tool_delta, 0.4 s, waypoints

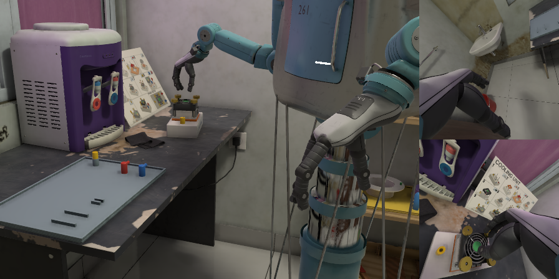R -86 284 1504, 1 100 0, -77 0 63, 31, tips 15 24 124, 24 70 125, 6 70 125. L 177 241 531, 0 100 0, 90 0 43, 96, tips 15 12 123, 21 -106 124, 4 -106 125. Base. Camera 1163, 1 31 95, 100 -2 0

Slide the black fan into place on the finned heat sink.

R492501520500501435500t500500500i500500500m500500500 L500500500 B500500500
